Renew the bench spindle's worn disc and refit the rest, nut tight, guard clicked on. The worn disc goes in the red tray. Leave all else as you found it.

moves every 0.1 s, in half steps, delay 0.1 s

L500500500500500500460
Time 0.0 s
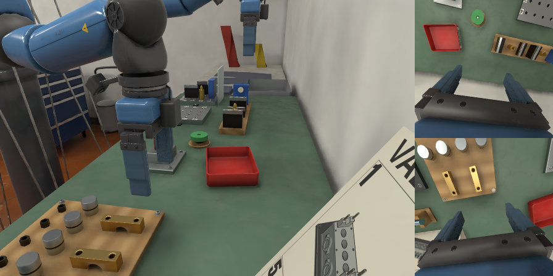C522 R479555344500600500519500598094e411504385 L530518449500600500519500598094e461483481

R500482503499502498500 L492500503499516496460
R499454506498506497500 L479498509498542491460
R497432522499506496500 L464498515497568487500
R493422543498504494500 L455498520498588481460
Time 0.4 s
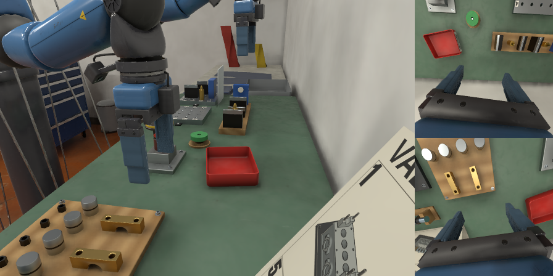C522 R479548345502600499522501598094e410504386 L527518450504600498540500591080e458486483

R489428564495502491500 L452500522501596479473
R489444580496498488500 L450500524507598479500
R487462591496494488500 L452500522511600481500
R488474598497490490500 L453502521515600483500
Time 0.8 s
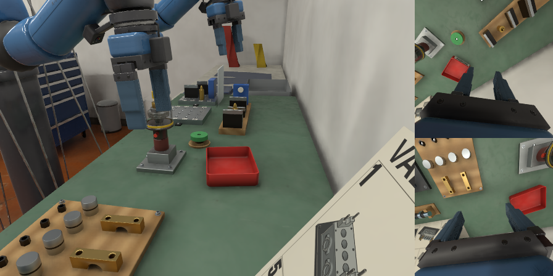C522 R477534360510599496522502598094e405507391 L516518455517598492591487540046e445497489

R487486601499486493500 L455508520516600485500
R487494601501484494500 L456514519519600488500
R486498602502482496500 L459520519521598491500
R484500603503480498500 L461526518524598494500
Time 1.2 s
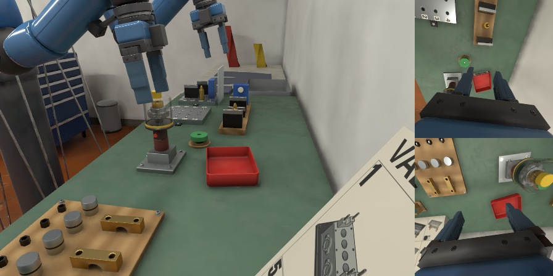C522 R474531383516599496511503599094e396510399 L507520460521597490590477464046e433504494

R484502603503478498500 L464534515523600500500
R484502603503478498500 L470544513524600504500
R486500589503480500500 L477554510522598508500
R490500571503484500500 L482566506519598515500
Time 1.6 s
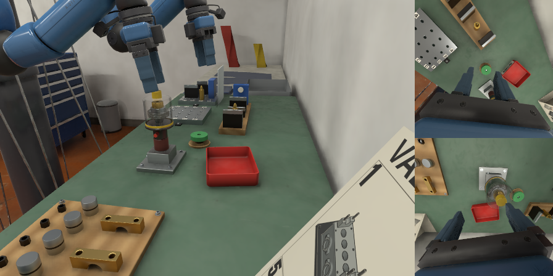C522 R471531405518598499496501600094e390511403 L499529463514599494539488409046e427507497

R493502546503490500500 L489564506516586518500
L495554504511568514500
L497534500506542508500
R500500500 L497512500501516502500
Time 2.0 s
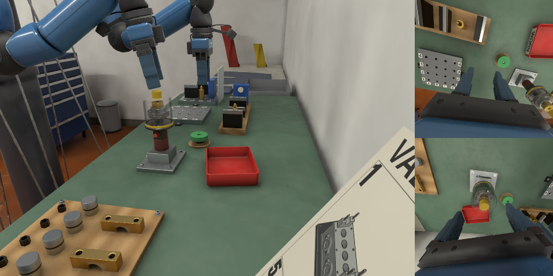C522 R470531413518598501490500599094e389511404 L497542464500600500482500402046e427506497

R498500501500498500500
hold
L500500500
hold
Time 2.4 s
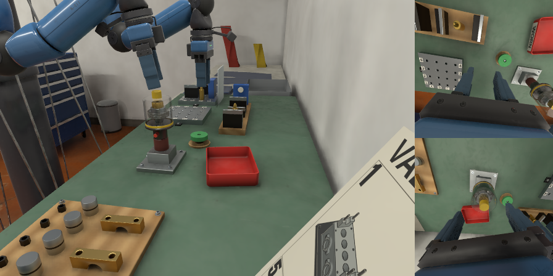C522 R469531413518598502489500599094e389511404 L497542464500600500479500402046e427506497

hold
hold
hold
R500502500
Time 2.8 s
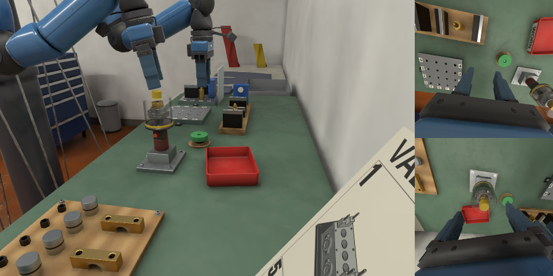C522 R470531413518598502489500599094e389511404 L497543464500600500479500402046e427506497

R501524502501500502500
R502550503501500504500
R502568503
R501576502500500503500
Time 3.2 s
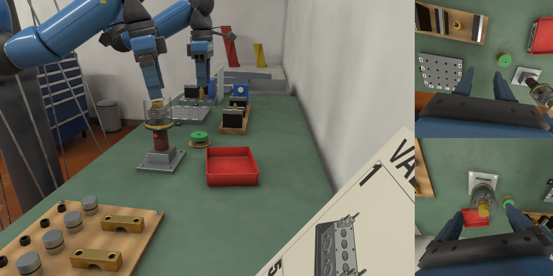C522 R470539413516599502489500599094e388511404 L497543464500600500479500402046e427506497

R500570500
R500554500
R497528500
R497508500
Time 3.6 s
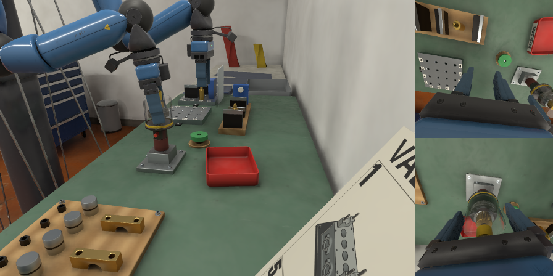C522 R470553414514599502489500599094e384511404 L497543464500600500479500402046e427506497

R500500500
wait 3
R500500500500500500465
hold
hold
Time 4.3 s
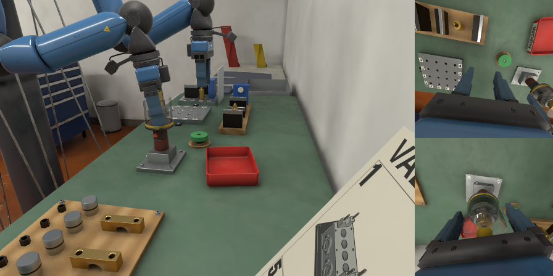C522 R470553413515599502489500599094e384511404 L497543464500600500479500402046e427506497

hold
hold
hold
R500494500
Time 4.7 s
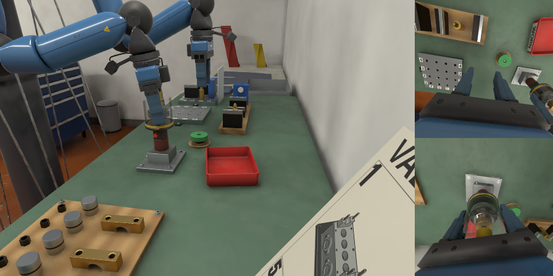C522 R470553414515599502489500599072e384511404 L497543464500600500479500402046e427506497

R500486500
R500472500 L498486497499502498500
R500454500 L497464492497502492500
R500438500 L492448476493506485500
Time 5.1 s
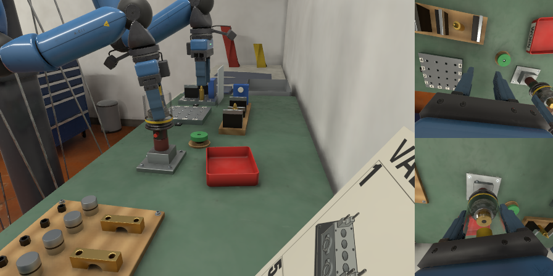C522 R470549413515599502489500599071e384511404 L497540464502600499478500402046e427506497

R498432501 L480442455491514482500
R503444488500504500500 L469448438491520485500
R514466466498510501500 L461460424493522488500
R529484440500518500500 L457474415494524492500
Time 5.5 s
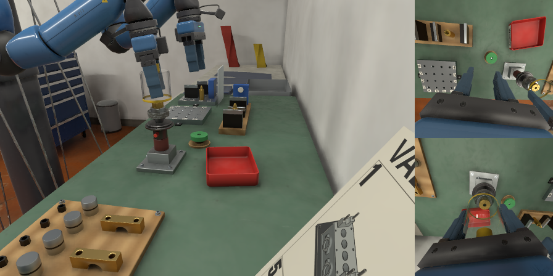C522 R471536412515599502491500600071e389511404 L492529453513599492467497406046e424507495

R539492417500526500500 L455486413498526497500
R543494406500528500500 L455492413500526500500
R545496402498526501500 L455494413500524503500
R545498402497526500500 L453498413500524503500
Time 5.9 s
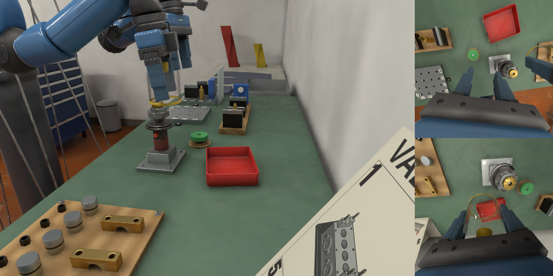C522 R479534393515599499510499600071e397510402 L482526433514598488449497414046e422507490

R544498403499526498500 L451500414502524503500
R544502403499524498500 L455500426502522503500
R544506403499520498500 L465498441502516503500
R543516406497518500500 L478498462502510503500
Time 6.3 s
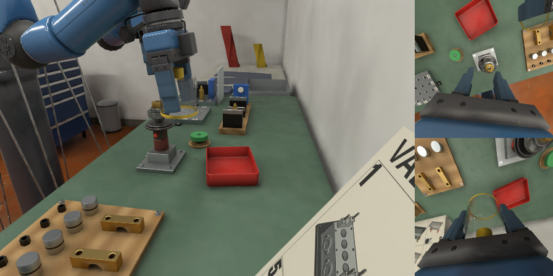C522 R489535371514599496528499596071e408506396 L471526416510599488435497424046e423504481

R543526408497518500500 L491498485
R541542415499516498500 L499500498
R536560426499514498500
R529576440499510498500
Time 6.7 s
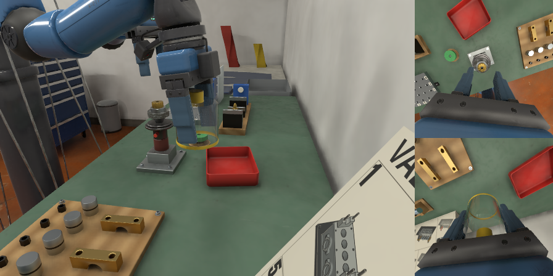C522 R498542352513599495540500592071e418502387 L469526412508599489433497426046e423503478

R521588456499506498500
R512588473499504498500
R506574488
R500550497
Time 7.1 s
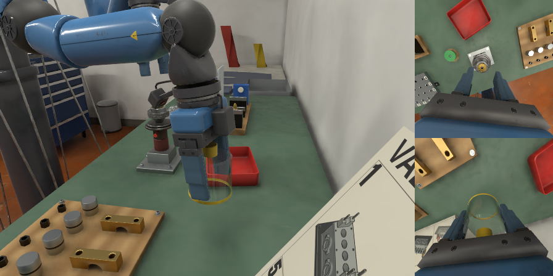C522 R502561343513599494544500590071e423498382 L469526412508599489433497426046e423503478

R500522503
R500504503
hold
hold
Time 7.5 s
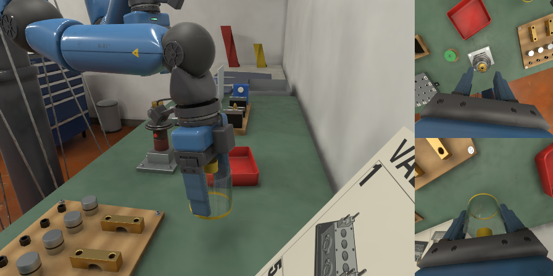C522 R502565343514599493544500590071e423498382 L469526412508599488433497426046e423503478

R500522500 L498522501505500504500
R500544500 L498548504509500508500
R500552500 L498562504512500509500
R500552500 L498566504512500509500
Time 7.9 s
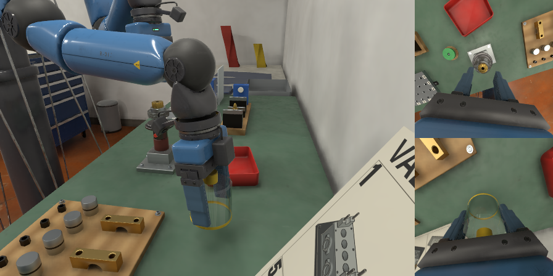C522 R502572343513599493544500590071e424497381 L469533413504600493433498426046e423503478

R498546501 L498560504511500507500
R500532500 L498546504505500504500
R498514501 L498524501501500502500
R498502501 L498508501
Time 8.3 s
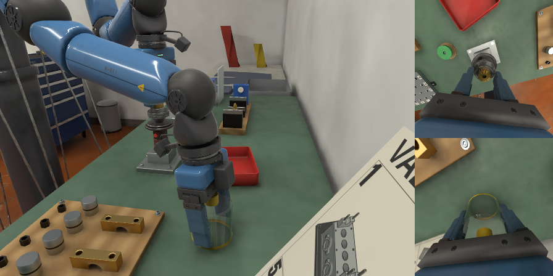C522 R502581343513599493544500590071e427495380 L469545414500600500433500426046e424502477

hold
hold
R500500500500502500523 L500498500500500500470
hold
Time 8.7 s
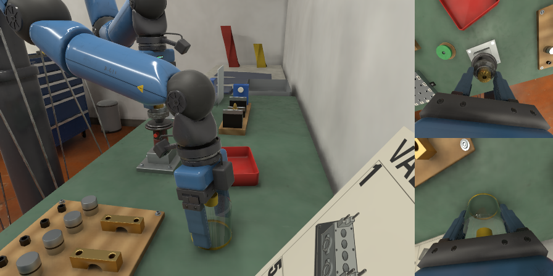C522 R502581343514599493544500590071e427495380 L469545414500600500433500426046e424503478

hold
hold
hold
hold
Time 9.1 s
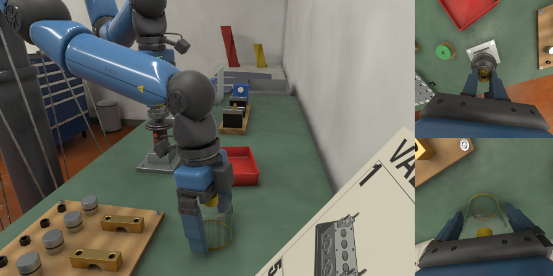C522 R502581342513599493545500589094e427495380 L469545413500600500433499426027e424502478

R500494500 L501500502502492499500
R500476500 L501498502502454499500
R498456501 L500498500500412500500
R498444501 L500498500500394500500
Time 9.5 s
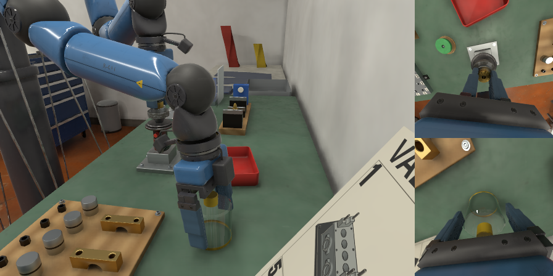C522 R502577342514599493545500589094e427495380 L469545413500600500453500412027e423502477

R500438500 L501498502500392500500
R500438500 L501498502500392500500
R498436501 L501498502500392500500
R489428506502500503500 L501498502500392500500
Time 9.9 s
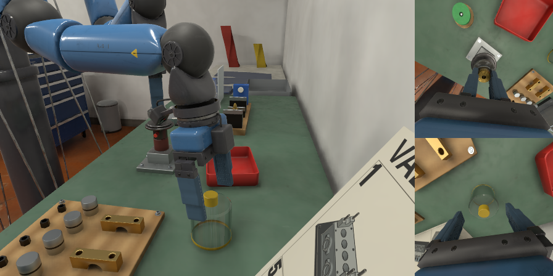C522 R502564342514599493545500589094e423498382 L469545413500600500534500406027e424502477

R473424511502500506500 L501498502500392500500
R449432516502502506500 L501498502500392500500
R427444524502502506500 L501498502500392500500
R412460527502504506500 L501498502500390500500
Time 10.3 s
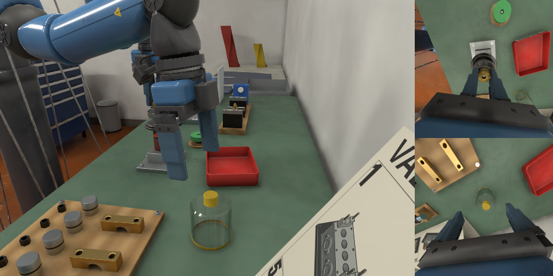C522 R494548345511599494546500589094e419501384 L469545413500600500592500461027e424502477

R406474530504504505500 L501498502500390500500
R404486529504504505500 L500498503500392500500
R402494530502506506500 L500498503500392500500
R403498532502508506500 L500498503500392500500
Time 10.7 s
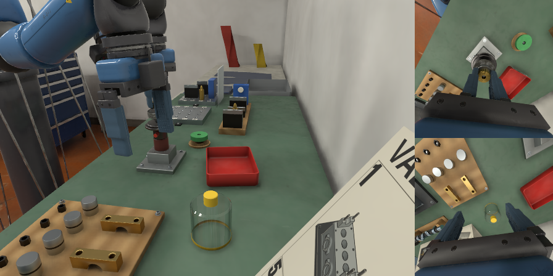C522 R473543351508600496548500587094e404507390 L469545413500600500590500543027e424502477

R402500533504508505500 L500498503500392500500
R401502532504508505500 L500498503500392500500
R405502531502508506500 L500498503500392500500
R421502526501506504500 L498498501500392500500
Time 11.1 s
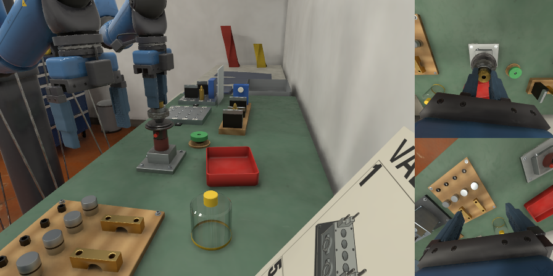C522 R452542358505600498554500584094e387511399 L469545413500600500529500596027e424502477

R441502518501506502500 L498498501500390500500
R467500510501504502500 L498498501500390500500
L498498501500392500500
L500498500500392500500
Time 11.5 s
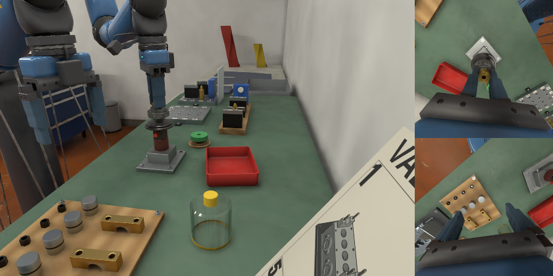C522 R441542362503600498557500582094e377511406 L469545413500600500448500586027e424502477

L500498500500392500500
R498500501 L500498500500392500500
L500498500500392500500
R500500500 L500498500500392500500
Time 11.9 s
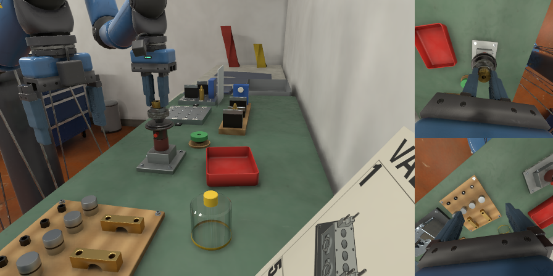C522 R441542362503600498557500582094e377511405 L469545413500600500402500519027e424502477

L500498500500400500500
L500498500500438500500
L500498500500478500500
hold
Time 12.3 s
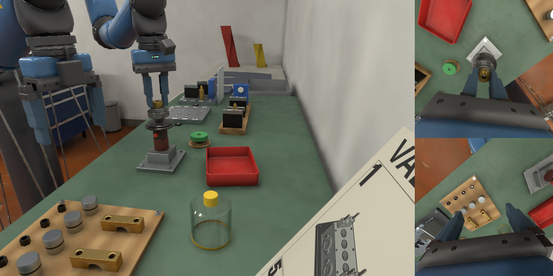C522 R441543362503600498557500582094e377511405 L469545413500600500408500462027e424502477

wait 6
L500496500500500500515
L500496500500500500508
hold
hold
hold
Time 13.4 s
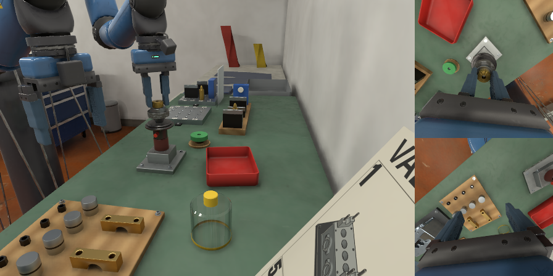C522 R441543362503600498557500582094e377511405 L469544413500600500408500461035e424502477

hold
L498502501500528500500
L500502500500574500500
L500500500502606499500
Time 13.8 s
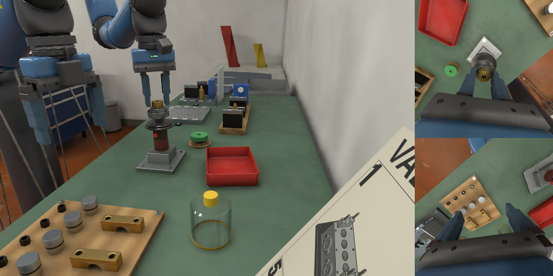C522 R441543362503600498557500582094e377511405 L469544413500600500403500478035e424502477

L500498500500616500500
L498500501500616500500
L501500502500616500500
L500500500500616500500
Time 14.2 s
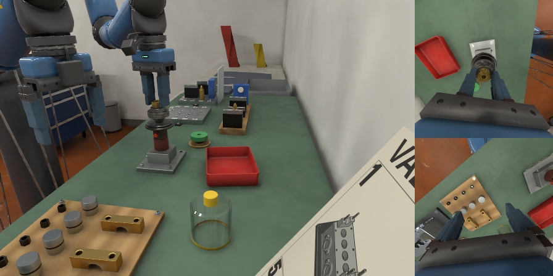C522 R441543362503600498557500582094e377511405 L469544413500600500421500561035e424502477

L500498500500616500500
L498500501500618500500
L500500500500618500500
L500500500502616499500
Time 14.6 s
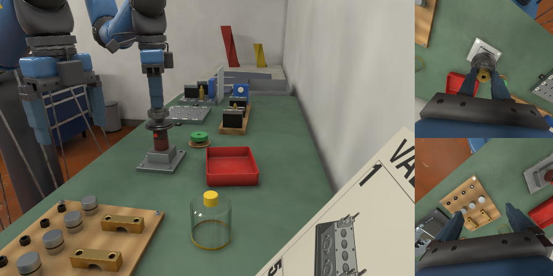C522 R441543362503600498557500582094e377511405 L469544414500600500498500600035e424502477

L500498500502616499500
L498498501500616500500
L500500500500616500500
L500500500501618502500
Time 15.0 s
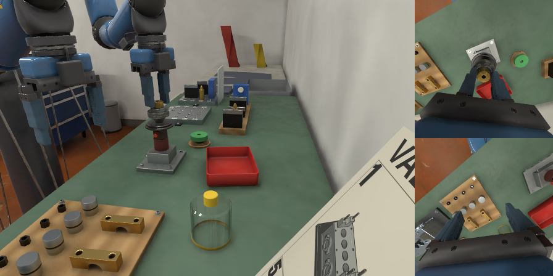C522 R441543362503600498557500582094e377511405 L469544414500600500577500564035e423502477

L500498500500618500500
L500500500500616500500
L500500500502616499500
L500498500500616500500
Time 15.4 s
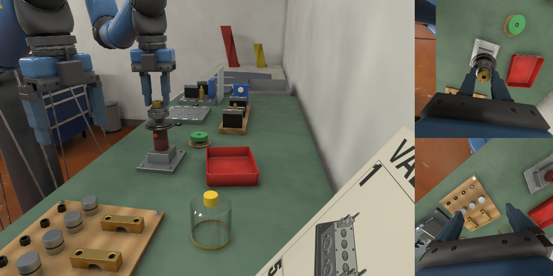C522 R441543362503600498557500582094e377511405 L469544413500600500598500479035e424502477

L498500501500616500500
L500500500500616500500
L500500500500616500500
L500500500500590500500
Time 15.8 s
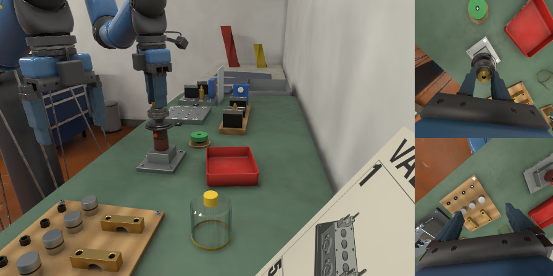C522 R441543362503600498557500582094e377511405 L469544413500600500545500411035e424502477

L498500501500544500500
hold
hold
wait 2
L500500500500500500481
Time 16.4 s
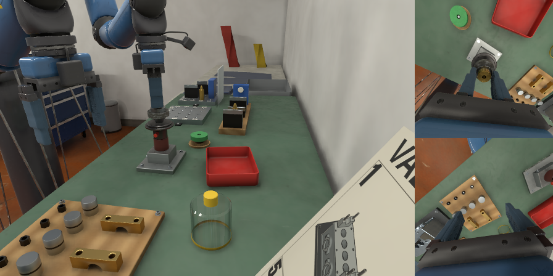C522 R441543362503600498557500582094e377511405 L469544414500600500516500401035e424502477

hold
hold
L500498500
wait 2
L500498500500490500500
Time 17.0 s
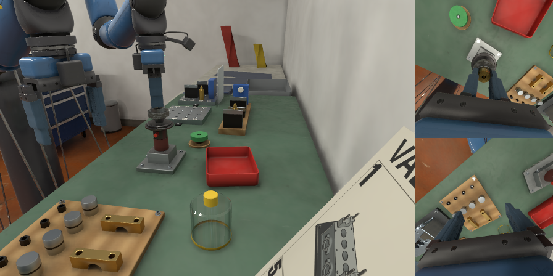C522 R441543362503600498557500582094e377511405 L469544413500600500516500401027e424502477

L500498500500450500500
L500500500500406500500
L500500500500388500500
L500500500500384500500
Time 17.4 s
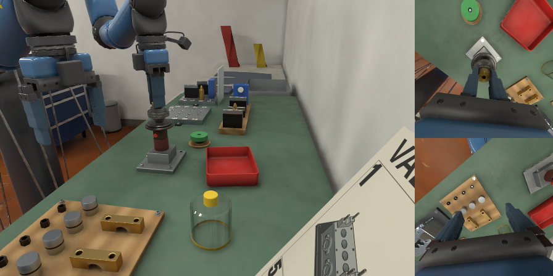C522 R441543362503600498557500582094e377511405 L469544413500600500552500414026e424502477

L500500500500384500500
L500500500500384500500
L500500500500382500500
L500500500500382500500
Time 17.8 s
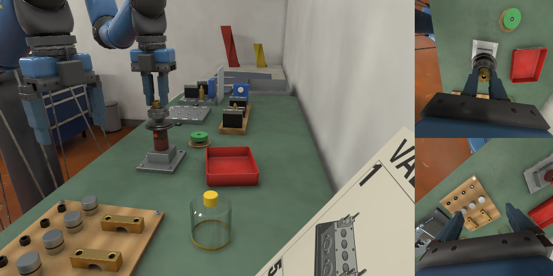C522 R441543362503600498557500582094e377511405 L469544413500600500599500486026e424502477

L500500500500384500500
L500500500500384500500
L500500500500384500500
L500500500500384500500
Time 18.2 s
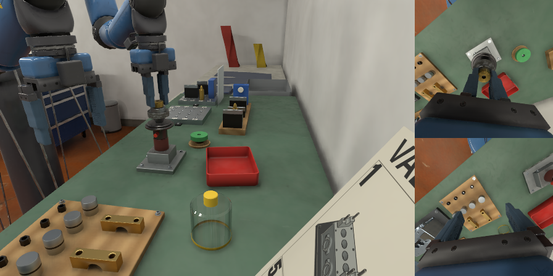C522 R441543362503600498557500582094e377511405 L469544413500600500572500569026e424502477

L500500500500384500500
L500500500500382500500
L500500500500382500500
L500500500500384500500
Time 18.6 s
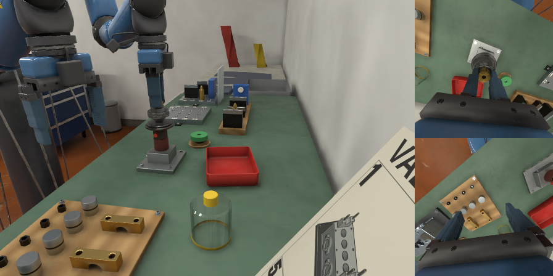C522 R441543362503600498557500582094e377511405 L469544413500600500491500600026e424502477

L500500500500384500500
L500500500500384500500
L500500500500384500500
L500500500500384500500
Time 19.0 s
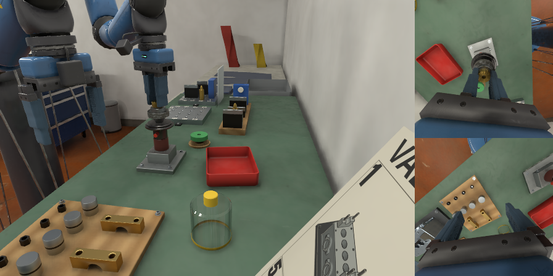C522 R441543362503600498557500582094e377511405 L469544413500600500417500555026e424502477

L500500500500382500500
L500500500500390500500
L500500500500434500500
L500500500500478500500
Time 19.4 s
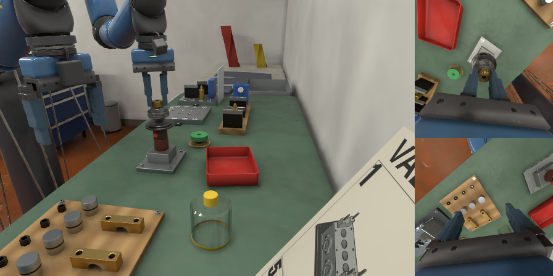C522 R441543362503600498557500582094e377511405 L469544413500600500404500472026e424502477

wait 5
L500502500
hold
hold
L500502500500500500515
L500502500500500500509
hold
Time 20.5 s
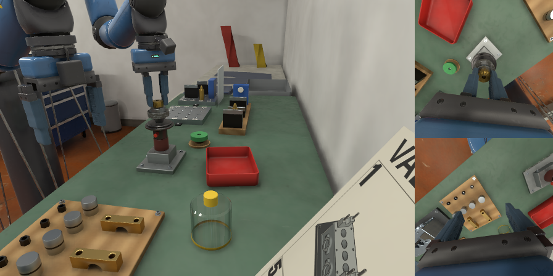C522 R441543362503600498557500582094e377511405 L469544413500600500407500462026e424502477

hold
hold
hold
L500498500499526498500
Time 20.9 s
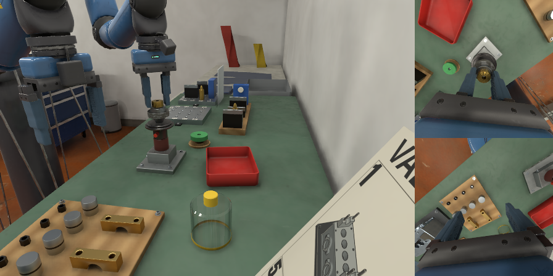C522 R441543362503600498557500582094e377511405 L469545413500600500407500462035e424502477

L500498500500572500500
L498500501500604500500
L500500500500614500500
L500500500502616499500
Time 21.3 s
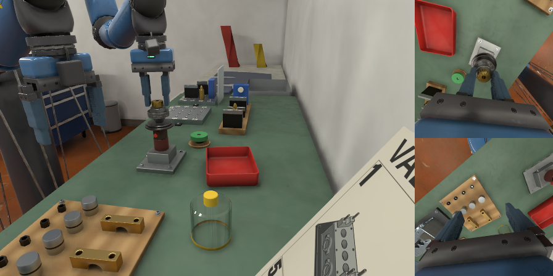C522 R441543362503600498557500582094e377511405 L469544413500600500400500509035e424502477

L500498500500618500500
L500500500500618500500
L501500502500616500500
L498500501500616500500
